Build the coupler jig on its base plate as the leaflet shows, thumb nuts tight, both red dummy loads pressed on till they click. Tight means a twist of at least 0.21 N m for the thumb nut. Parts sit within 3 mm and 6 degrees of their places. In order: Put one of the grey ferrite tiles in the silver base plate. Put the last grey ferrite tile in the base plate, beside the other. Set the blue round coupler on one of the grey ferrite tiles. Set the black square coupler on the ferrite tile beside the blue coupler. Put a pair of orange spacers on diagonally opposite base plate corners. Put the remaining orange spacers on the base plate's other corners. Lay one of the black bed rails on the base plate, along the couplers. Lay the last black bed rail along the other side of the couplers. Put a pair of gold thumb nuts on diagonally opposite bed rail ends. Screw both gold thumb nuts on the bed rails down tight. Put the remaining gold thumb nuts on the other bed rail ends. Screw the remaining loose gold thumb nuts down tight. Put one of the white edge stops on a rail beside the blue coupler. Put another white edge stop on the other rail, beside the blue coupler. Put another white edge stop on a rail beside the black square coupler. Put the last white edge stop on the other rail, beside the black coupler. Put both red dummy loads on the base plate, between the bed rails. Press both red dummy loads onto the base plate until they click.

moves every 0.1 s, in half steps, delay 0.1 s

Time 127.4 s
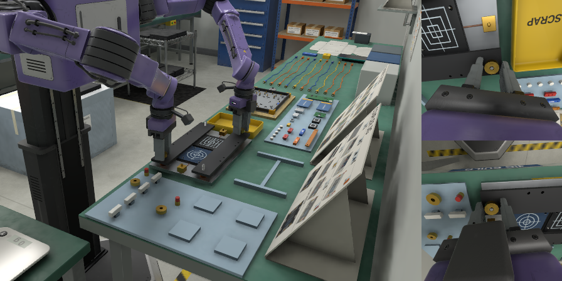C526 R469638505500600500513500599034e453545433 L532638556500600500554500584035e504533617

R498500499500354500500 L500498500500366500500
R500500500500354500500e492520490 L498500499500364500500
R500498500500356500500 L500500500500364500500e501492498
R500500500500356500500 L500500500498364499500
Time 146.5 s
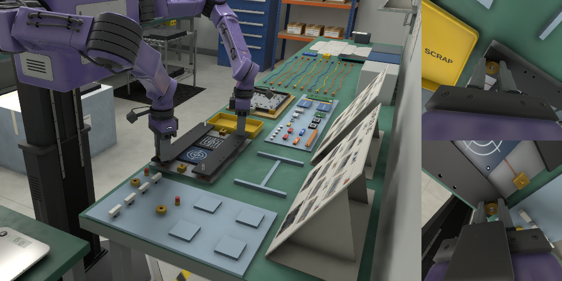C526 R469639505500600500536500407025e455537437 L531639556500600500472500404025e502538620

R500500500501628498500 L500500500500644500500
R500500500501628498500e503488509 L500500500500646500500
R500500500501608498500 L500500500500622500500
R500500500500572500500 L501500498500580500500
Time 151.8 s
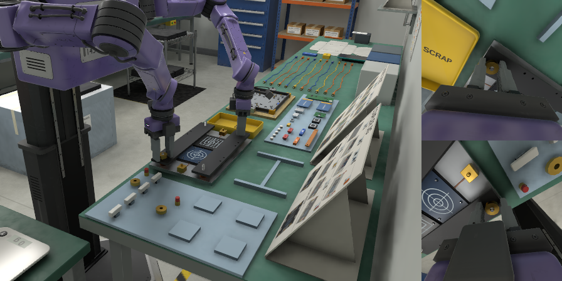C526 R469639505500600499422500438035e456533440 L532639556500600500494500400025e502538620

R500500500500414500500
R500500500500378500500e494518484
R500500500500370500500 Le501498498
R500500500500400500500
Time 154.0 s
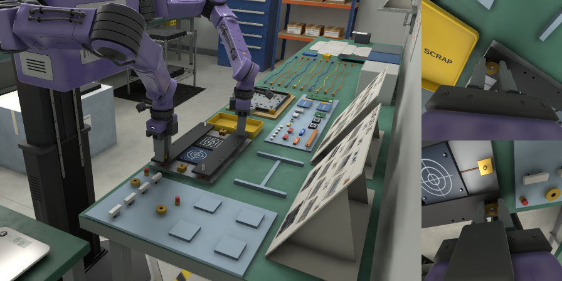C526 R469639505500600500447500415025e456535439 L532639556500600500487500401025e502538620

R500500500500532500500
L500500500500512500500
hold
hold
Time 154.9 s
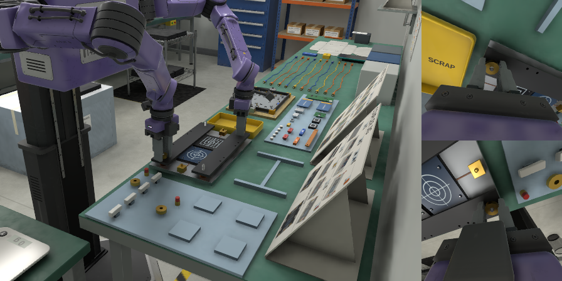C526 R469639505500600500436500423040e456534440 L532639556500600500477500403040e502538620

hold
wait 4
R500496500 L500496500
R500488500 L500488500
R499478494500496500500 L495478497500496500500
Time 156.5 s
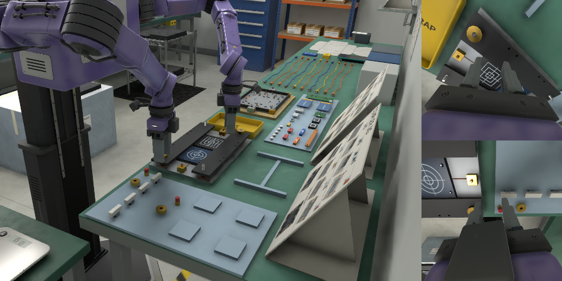C526 R470631487501600500487500401040e443530420 L517631541501600500517500401040e507533611

R513502368499382502500e414510417 L397500400499420502500
R513500368498382499500e411508424 L397500400499420502500
R512500370498382499500e413512435 L397500400499420502500
R514504378498390499500e419514444 L397500400500420500500
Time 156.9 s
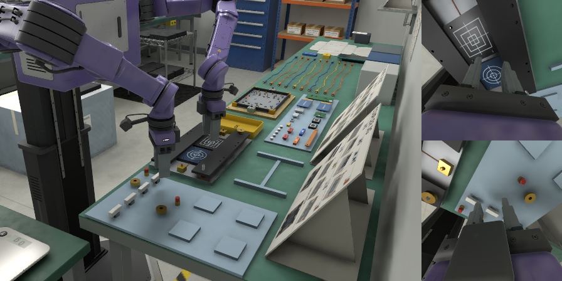C526 R472631466500600501548500413040e429532407 L501631525500600500556500417040e514531592

R512512391497404501500e435520460 L398500398500420500500
R509520414497424501500 L397500400499418502500
R506526441497446501500 L398500398499418502500e492504363
R504526466500466500500 L397498400497418501500e481502363
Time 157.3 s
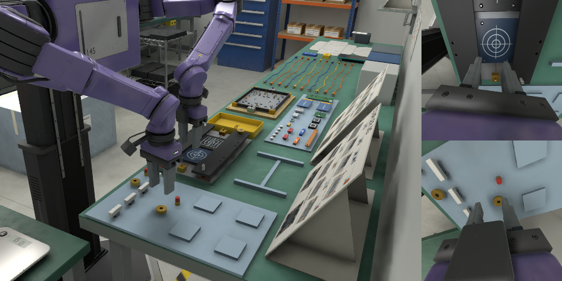C526 R474633450500600500585500447040e420535402 L485632509500600501586500449040e515531570

R501522484 L397498400498420499500e468504359
R500516493 L397500400498420499500e459504365
R499508497 L398500398499420502500e449502370
L403504404499424502500e444510381
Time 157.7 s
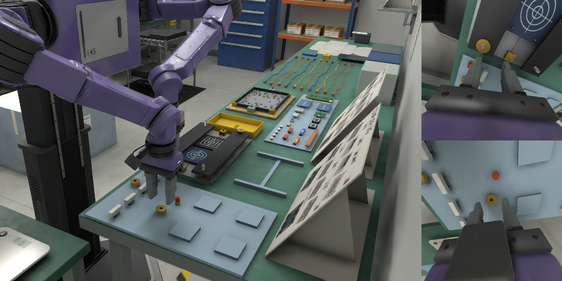C526 R474637446500600500590500457040e420536401 L468631493501600501599499490040e509532548

L414510414499432502500e444512398
L431518431497446501500e451518420
L451524452497462501500
L472526471497476501500
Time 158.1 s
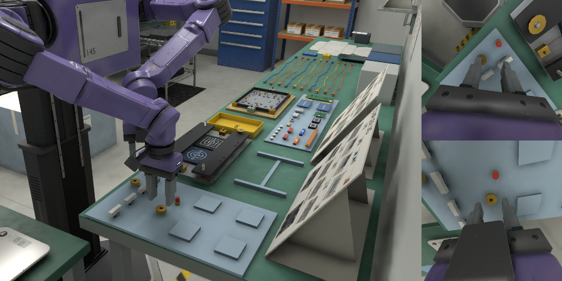C526 R474637446500600500590500457040e420536401 L456633481500600501597500523040e502533536

L487524486
L496516495
L499510497
L500504500500500500500
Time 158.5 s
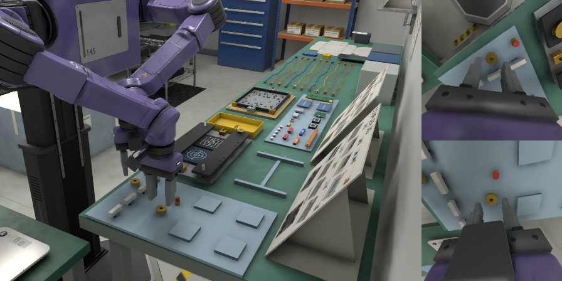C526 R474637446500600500590500457040e420536401 L452637478500600500594500533040e498536531

R500500500
hold
hold
R499512502 L500512500
R498524503 L499524502
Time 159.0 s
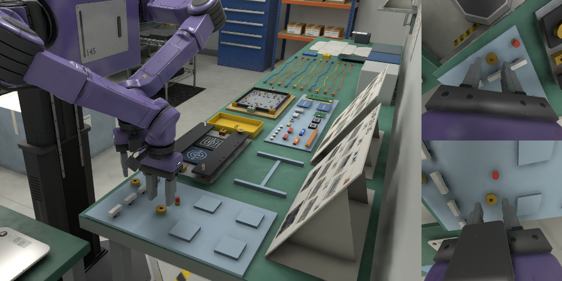C526 R474637446500600500590500457040e420536401 L452637478500600500594500533040e498536531

R498538503 L499538502
R499544502e512514504 L502544501e496532495
R500540500e509524504 L502540501e497526498
R500530500e505524503 L499532502e498528499
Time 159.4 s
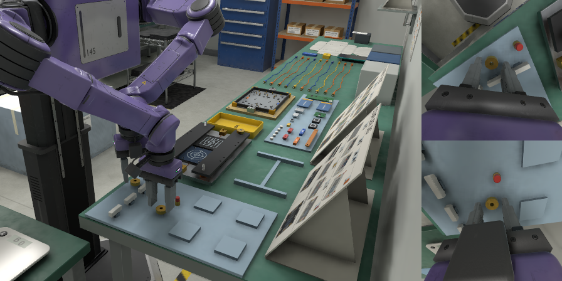C526 R474644447500600500590500457040e422539402 L452643478500600500594500533040e497540530

R500518500 L500518500e498516499
Le498510499
hold
R500500500498500499472 L500500500500500500473
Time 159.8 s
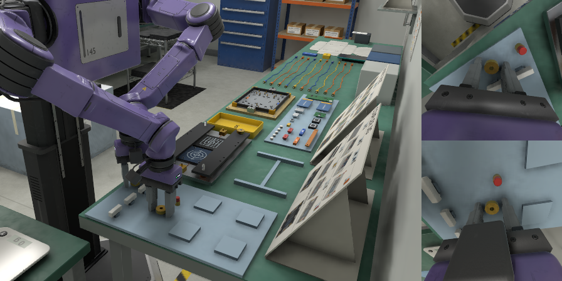C526 R474646447500600500590500457040e422541403 L452646478500600500594500533040e497542530

hold
hold
hold
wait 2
R500492500 L500492500
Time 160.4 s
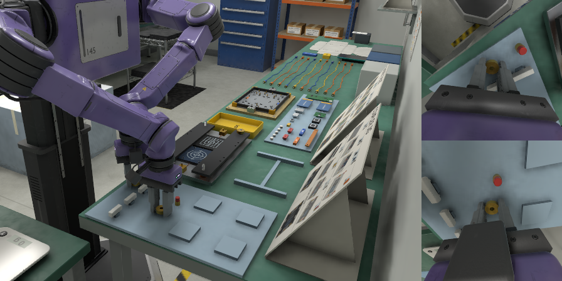C526 R474646447501600499590499457026e422541403 L452646478500600500594500533025e497542530

R500482500 L500482500
R499464502 L499460502
R501450503 L501442506500498500500
R505436511502492501500 L508432520500494500500e519450525
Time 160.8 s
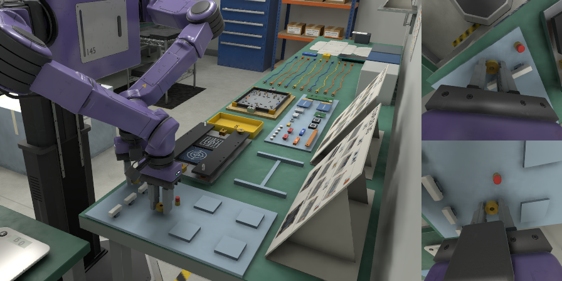C526 R474642447501600500590499457026e421539402 L452641478500600500594500533025e498539530

R511434522501484503500 L518432537500486500500
R524442543501466503500 L534446567500476500500
R536456561499452502500e545488526 L548464592500466500500e543446576
R546474581500436500500 L559480616502458501500e546452592
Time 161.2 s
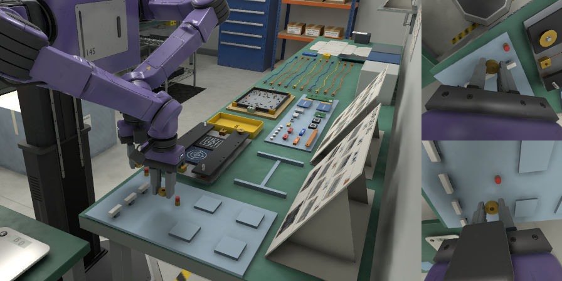C526 R477632452500600500595500470026e424534404 L456632486500600499591500543025e503529538

R553486592500426500500 L564490629502452501500e547460608
R559492601501420498500 L568496634502450501500e544462620
R559494604501418498500 L568498637502448501500e536464627
R560496607501418498500 L569498640501448498500e528470636
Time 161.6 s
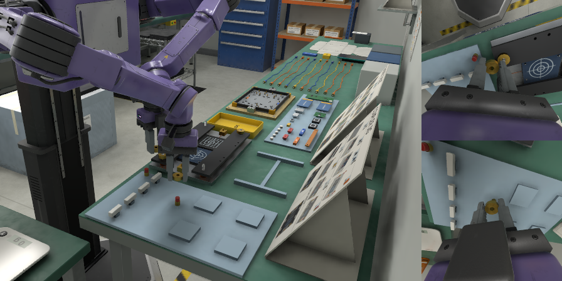C526 R486630466500600500599500510026e436536412 L467631506500600499576501564025e510523556

R558496606500418500500 L569498640501448498500e520474647
R556498602500422500500 L567498639501448498500e509480659
R552500594501426498500 L567498639502448501500e493482668
R545506579501438498500 L567498639502448501500e476486675
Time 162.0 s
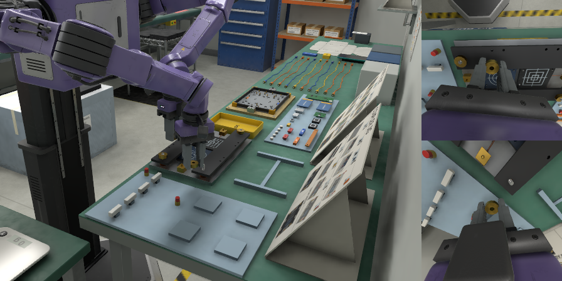C526 R495630482499600500586501551026e447540423 L478630527500600499556501583025e513520580

R533510562501452498500 L567498639502448501500e457492682
R522512539499470497500 L568498637503448499500e439500684
R512512521499484497500 L568498637503448499500
L567500636503450499500
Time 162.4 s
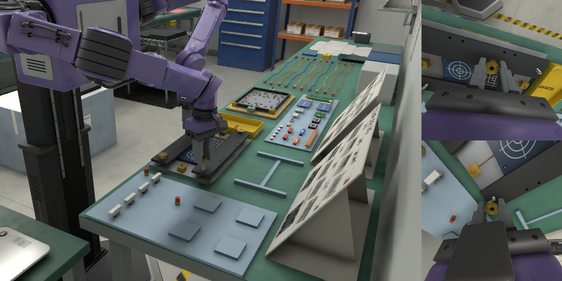C526 R499632490500600500573500569026e451544430 L490630549500600499530501595025e505519610

L561502627503452499500
R498502499500498500500 L550508607503460499500
L539512585503468499500e439498560
L528516558503478499500e466496532
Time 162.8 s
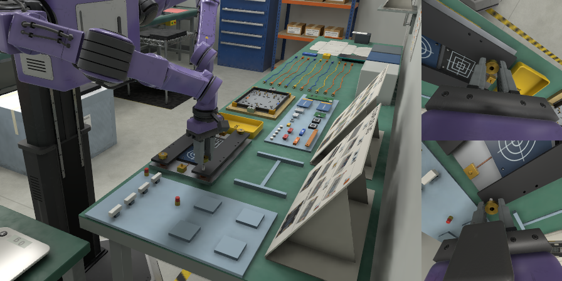C526 R500632491501600500572500570026e451544430 L498630566500600499507501600025e490520630

L517516536
hold
hold
L501502503
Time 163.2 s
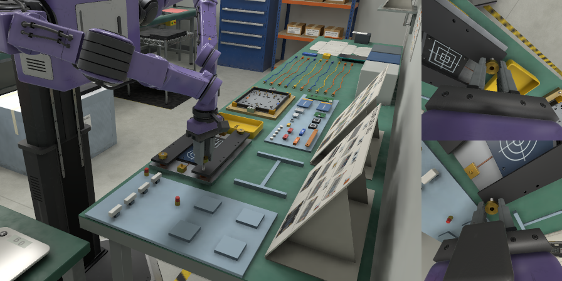C526 R500633490500600500572500570026e451544430 L500632571500600500502500600025e488521631

hold
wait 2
R500502500 L500502500
R499506497 L500506500
R499510497 L501508498
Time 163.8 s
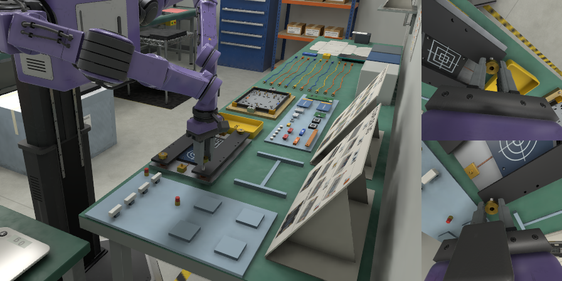C526 R500633490500600500572500570026e451544430 L500633571500600500502500600025e488521631

R499512497 L501512498
R500512500 L503512499
R500512500 L502514501
R500512500 L500514500
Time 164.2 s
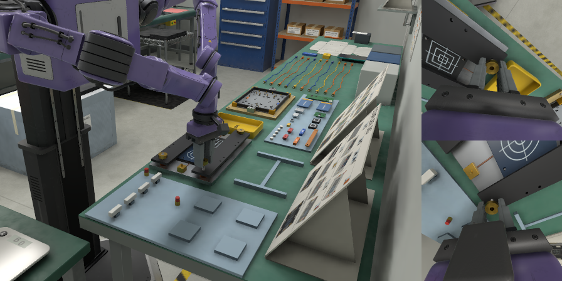C526 R500635490500600500572500570026e451545431 L501635571500600500502500600025e489524632

R500514500 L499514502
R500514500 L498514499
R500512500 L500514500
R499508502
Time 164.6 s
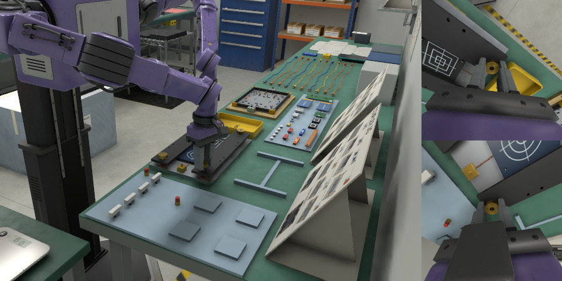C526 R500637490500600500572500570026e452546431 L501637571500600500502500600025e489526633

hold
R500498500 L500500500
hold
hold
hold
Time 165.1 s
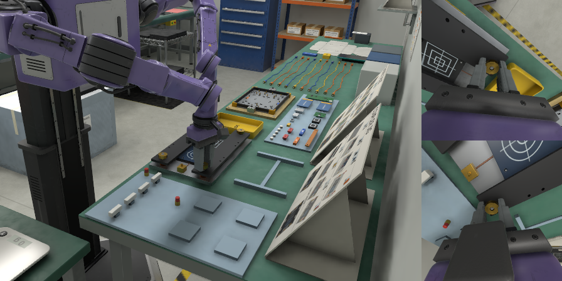C526 R500638490500600500572500570026e452547431 L501638571500600500502500600025e489527633

hold
hold
R498498499500536500500 L500500500500542500500
R498500499500574500500e504488505 L500500500500586500500e509488487
R500502500502606501500 L500500500500626500500
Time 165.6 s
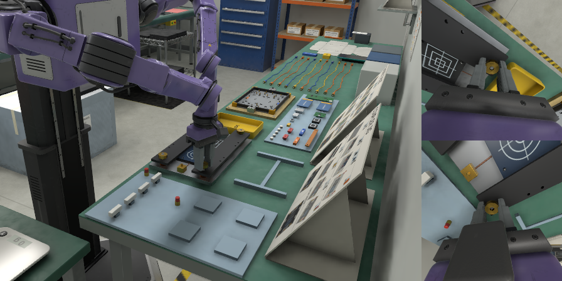C526 R500637490500600500580500559026e452546432 L501638571500600500518500598025e490526632

R500502500502616501500 L500500500500640500500e512482482
R500500500500618500500 L500500500500644500500
R500500500500620500500e506478509 L500500500500644500500e512480482
R500498500500620500500 L500500500500644500500
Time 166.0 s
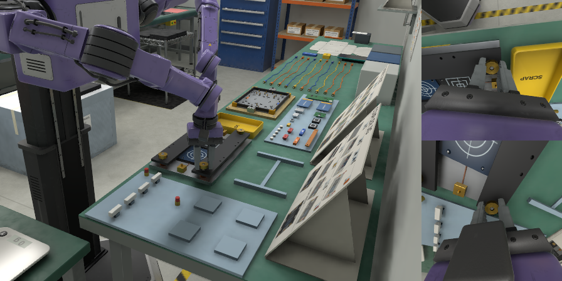C526 R500637490500600500600500500026e453542433 L501638571500600500581500559025e492523629

R500500500500620500500e506480509 L500500500500644500500e514478480
R500500500500620500500 L500500500500644500500
R500498500500620500500e505476513 L500500500500644500500e514478476
R500500500500622500500 L500500500500644500500
